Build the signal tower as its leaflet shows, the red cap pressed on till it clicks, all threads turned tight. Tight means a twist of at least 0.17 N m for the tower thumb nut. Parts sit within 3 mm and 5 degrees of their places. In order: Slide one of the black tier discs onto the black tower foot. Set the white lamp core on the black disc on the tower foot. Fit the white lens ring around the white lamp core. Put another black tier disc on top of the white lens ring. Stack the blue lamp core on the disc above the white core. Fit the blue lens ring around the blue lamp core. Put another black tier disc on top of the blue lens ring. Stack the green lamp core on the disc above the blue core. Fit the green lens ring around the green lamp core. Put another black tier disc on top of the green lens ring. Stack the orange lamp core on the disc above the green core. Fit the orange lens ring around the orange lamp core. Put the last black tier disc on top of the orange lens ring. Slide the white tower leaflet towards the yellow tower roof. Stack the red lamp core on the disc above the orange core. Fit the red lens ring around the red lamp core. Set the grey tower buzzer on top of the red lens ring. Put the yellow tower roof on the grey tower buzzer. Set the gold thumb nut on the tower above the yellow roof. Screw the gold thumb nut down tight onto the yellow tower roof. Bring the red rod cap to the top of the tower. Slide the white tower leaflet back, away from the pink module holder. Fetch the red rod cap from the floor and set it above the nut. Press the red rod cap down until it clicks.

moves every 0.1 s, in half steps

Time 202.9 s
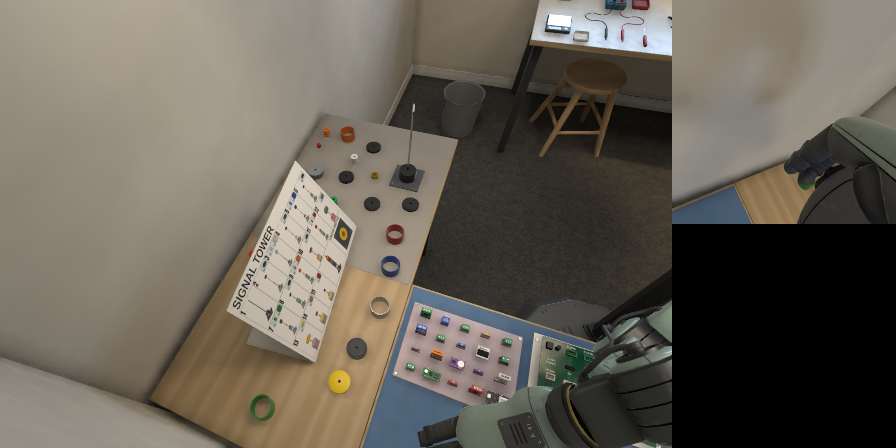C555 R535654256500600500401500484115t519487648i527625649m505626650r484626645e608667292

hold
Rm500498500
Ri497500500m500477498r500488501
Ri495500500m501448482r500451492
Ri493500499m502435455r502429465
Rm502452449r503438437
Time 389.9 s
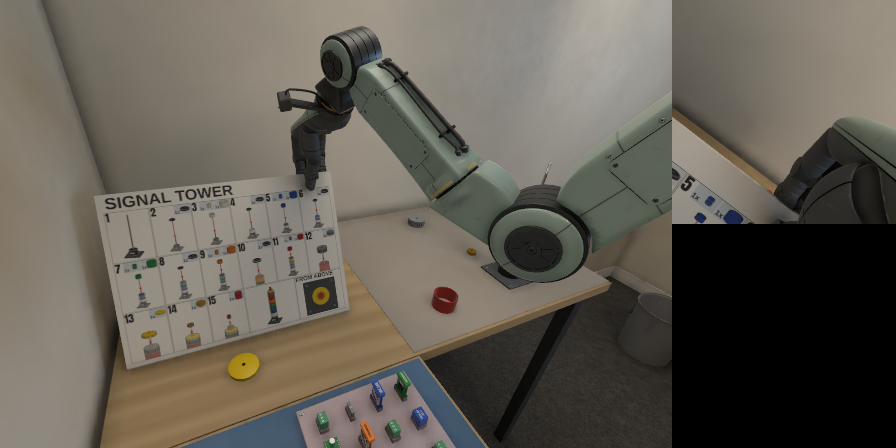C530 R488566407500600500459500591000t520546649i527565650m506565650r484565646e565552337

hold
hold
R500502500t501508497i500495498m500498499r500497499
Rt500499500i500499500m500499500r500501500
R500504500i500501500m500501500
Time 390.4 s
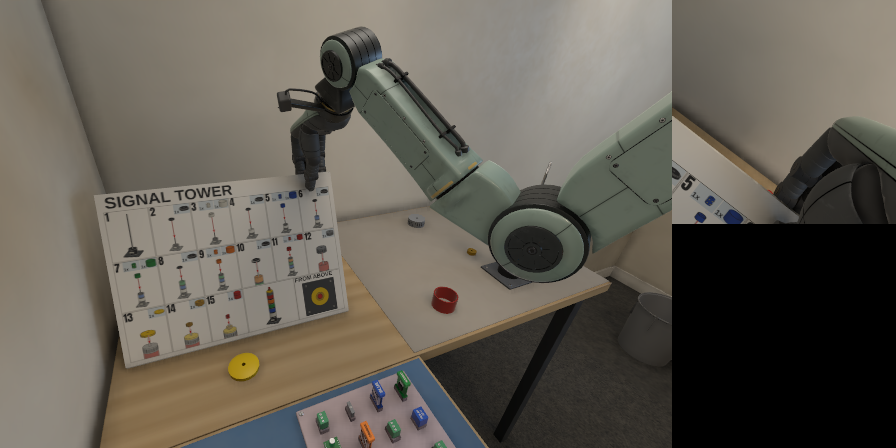C530 R488566407500600500459500591001t520545649i527565650m506565650r484565646e565552337

hold
R500502500t500499500i500501500m500502500r500501500
Rr500502500
R500492500t500495500i500505500m500506500r500505500
R501482498t500492499i500509499m500509499r500509500
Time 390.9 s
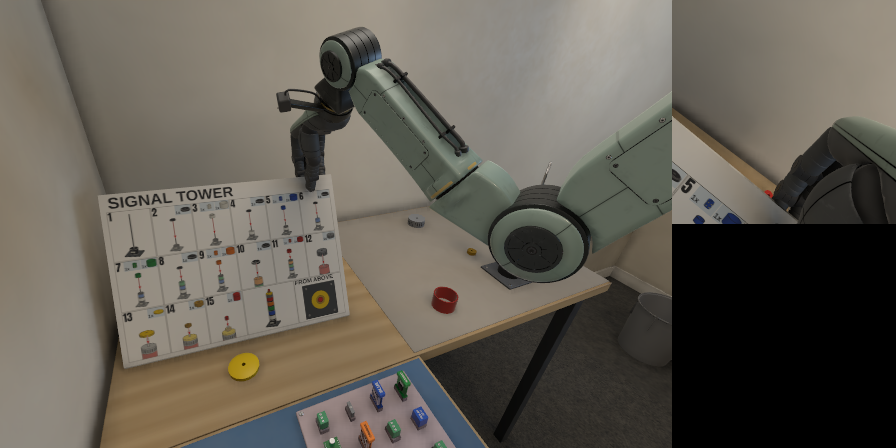C530 R488566407500600500459500591009t520541649i527570650m506569650r484570646e565552337

R500470500t500490500i500514499m500511500r500510499
R500458500t500490500i500516498m500511500r500511499
R500450500t500489500i500514499m500511500r500512500
R500452500t500489500i500510500m500511500r500512500
R500468500t500488500i500508501m500512500r500512500
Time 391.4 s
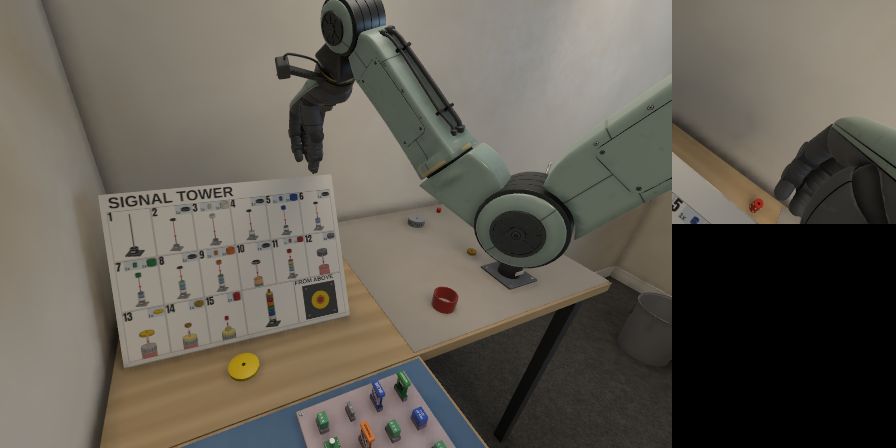C530 R488554407500600500459499591044t520525649i527590649m506587650r484588645e561549340

Rt500488500i500508501m500512500r500511500
Rt500488500i500509501m500511500r500511500
Rt500489500i500510500m500511500r500511500
Rt500489500i500511500m500511500r500511500
Rt500489500i500511500m500511500r500511500
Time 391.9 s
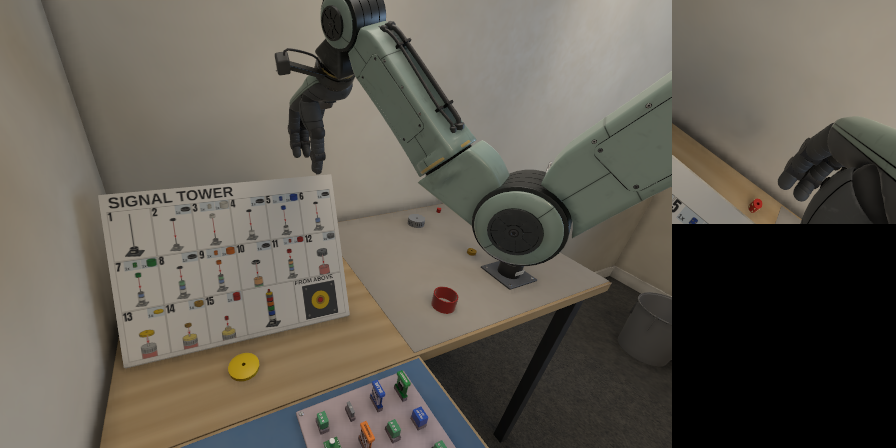C530 R488554407500600500459500591077t519508649i527605650m505605650r484605645e560549340

Rt500488500i500511500m500511500r500511500
Rt500488500i500511500m500511500r500511500
Rt500488500i500509500m500511500r500511500
Rt500489499i500511500m500511500r500510500
Ri500508499m500509500r500509500
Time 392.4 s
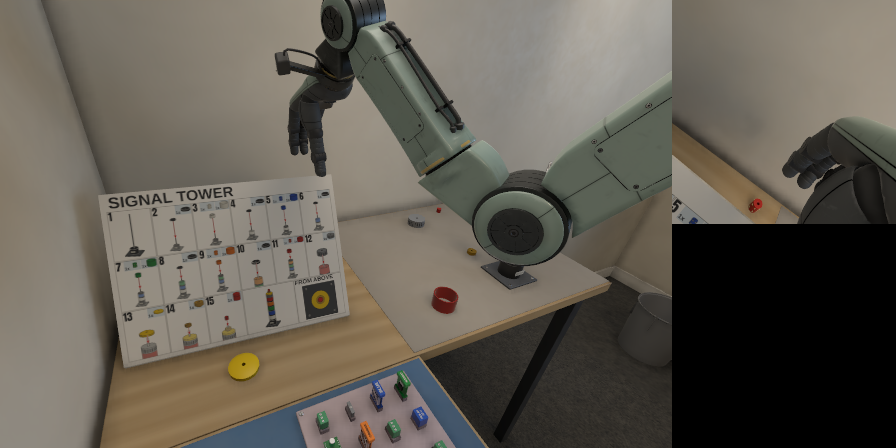C530 R488554407500600500459500591114t519489648i527622650m505622650r484622646e560549340

Rt500496499
hold
hold
Ri498501500m500489500r500496500
Ri495501500m500459491r500472498
Ri493500500m501435465r501433476
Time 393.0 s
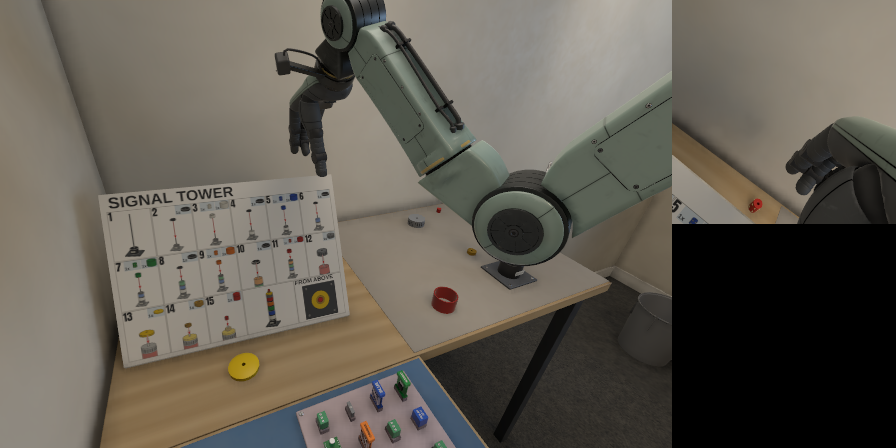C530 R488554407500600500459500591106t519487647i524626649m505598646r483608645e560549340

Ri494499500m502442447r503429446
Rm502468455r504455439
Rm501491477r502487458
Rm501497492
Rm500500494r500500495
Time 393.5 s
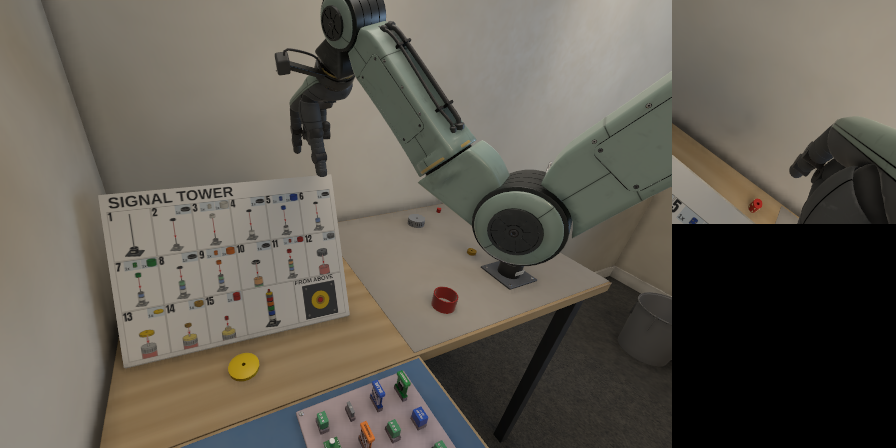C530 R488554407500600500459500591083t519487647i520625648m508552594r486549581e560549340

R503498502t500502501i500494502
R519496508498500503500t500506501i500490501
R538500515496500509500t500509501i500487501m500500499
R558516528493502514500t500511501i500489500
R567536539492504516500t500509501i500490500
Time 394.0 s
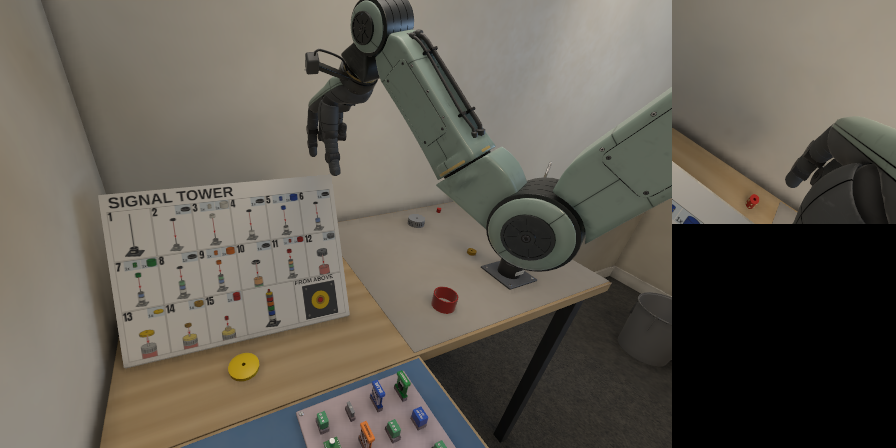C530 R497556411492600496460500592066t519496649i520610650m508553590r487549580e566551341

R563554551492508519500t500506500i500490500
R551564557493512517500t500504499i500489500
R539570561495516516500t500503498i500489500
R528572564497520515500t500506499i500489500
R518576564498522513500t500509500i500495500
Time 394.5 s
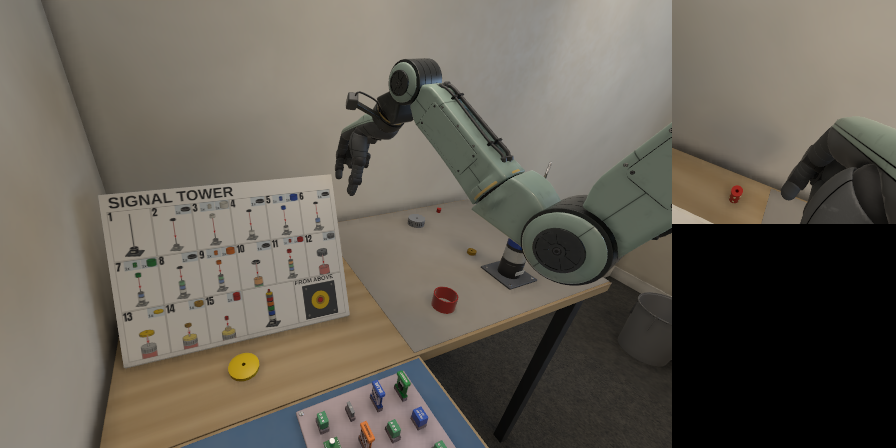C530 R508574427476597493473500596048t519506649i520593650m508553590r487549580e580556340

R511576564498522513500t500510500i500496500
R504576563498522513500t500511500
R499578564500524514500t500511500
R491578561500524514500t500502500i500496500m500500499r500500499
R486578558502524516500t500499500i500499500r500500499
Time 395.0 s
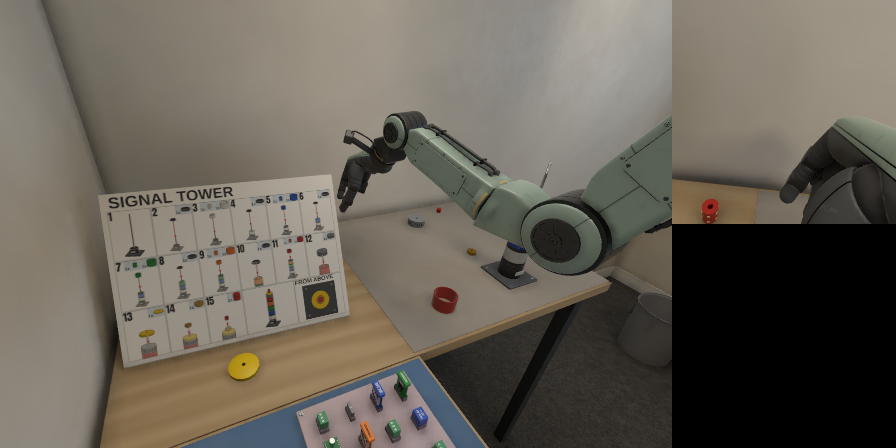C530 R508596445462592497494501600034t519518649i520590650m508553589r487549580e581555344

R478578552502524518500t500501500r500499500
R466574540503520521500t500502500i500499500r500500501
R457562522503514521500t500507499i500495499m500500499r500500499
R451550506505510522500t500502500i499501500m500500501r500501500
R451540494504504519500t500502500m500500501
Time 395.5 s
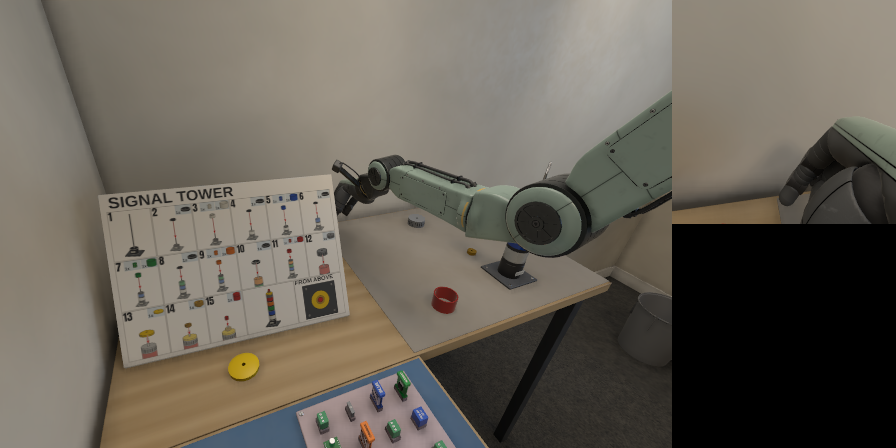C530 R497613452445583504508500600030t519521648i520589650m508552589r487549579e577552349

R459530490503500514500r500500501
R476514494i500501500
hold
hold
R486512500t500501500i500499500
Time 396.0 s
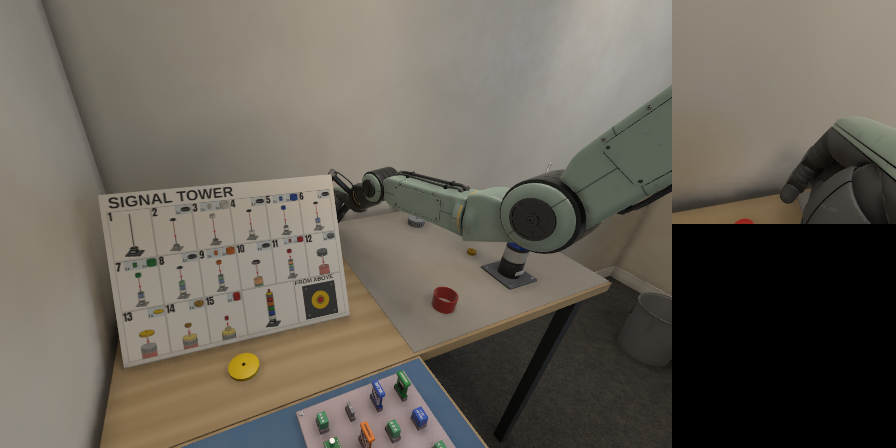C530 R492616451441581505508500600031t519521649i520591650m508552590r487549580e575551350

R472526503t500504500i500495500
R468530505t500505500
R471528505t500505500i500495500
R476522504t500504500i500494500
R480516501t500504500
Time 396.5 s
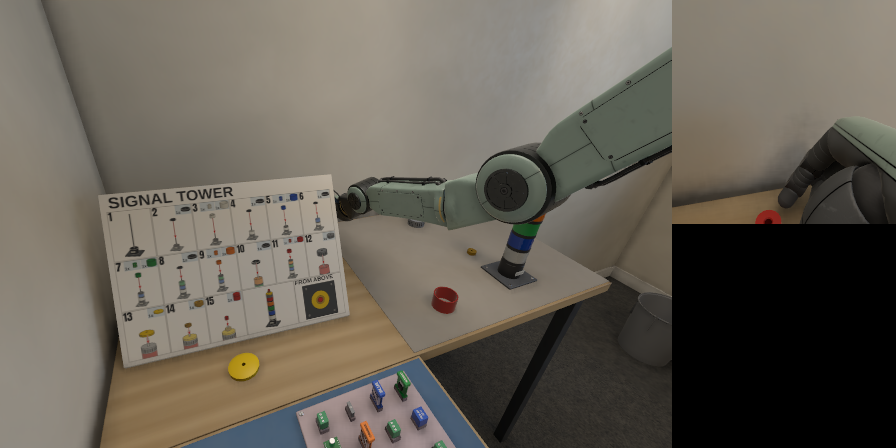C530 R485623453441581505507500600022t519527649i520584650m508552590r487549580e567544357

R486512500t500504500
R490510501i500496499m500500499r500500499
R494506501t500501500i500499500m500500501r500500499
Rt500501500m500500501r500499500
Ri500501500m500500501r500500501
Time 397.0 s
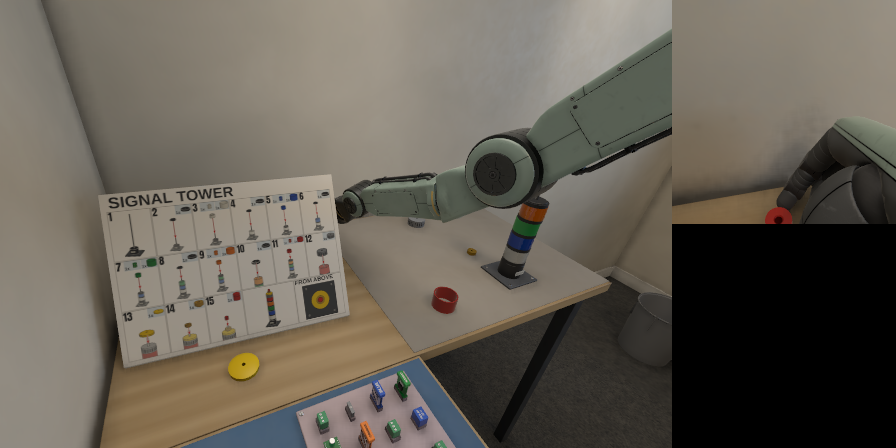C530 R483625453441581505508500600017t520530649i520581650m508552590r487548580e564540360

R501500498
Rt500502500i500498500
R501502498t500505500i500496500
R501502498t500505500i500496500
Rt500505500i501495500
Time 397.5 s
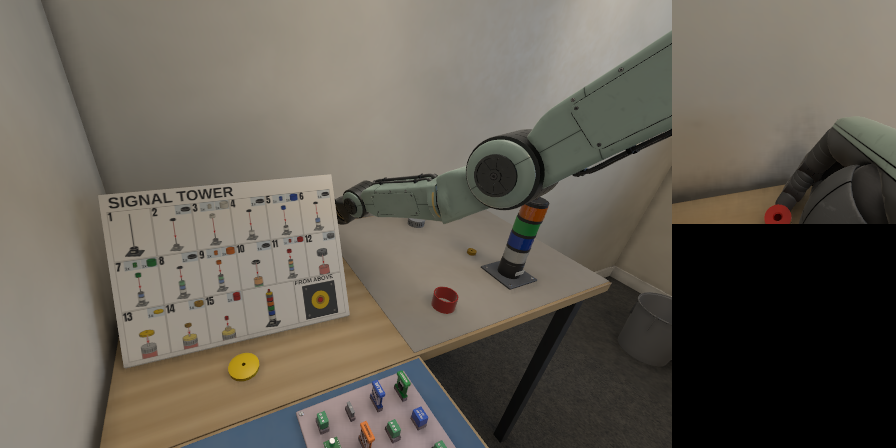C530 R483625452441581505508500600011t520535649i520578650m508552590r487548580e564540360

R500500500t500504500i501495500
Rt500504500
Rt499500500i500499500
R500492500t500504499i500496499m500500498r500500498
R500484500t500509497i501491497m500499496r500500496
R500474500t501512497i501489497
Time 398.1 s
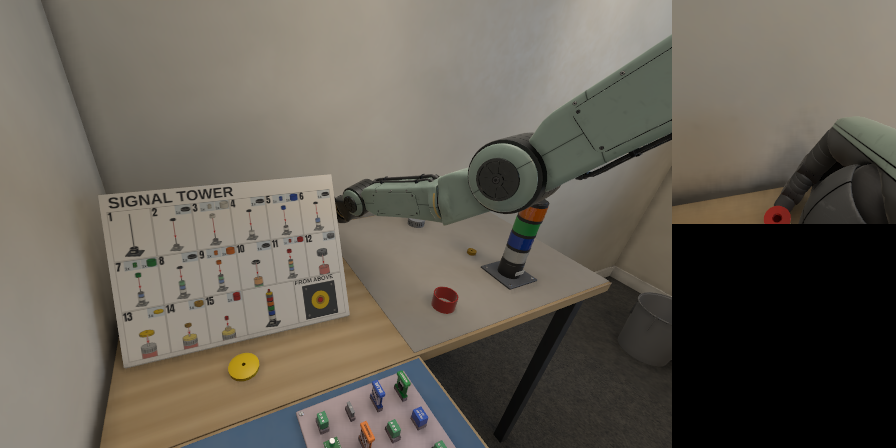C530 R483624452441581505508500600007t520537649i521575650m508552588r487549579e565541359

R500468500m500500496r500500496
R501478498t501511497i502489497m500500496r500500497
Rm500500496r500500497
Rm500500496r500500497
Rm500500496r500501497
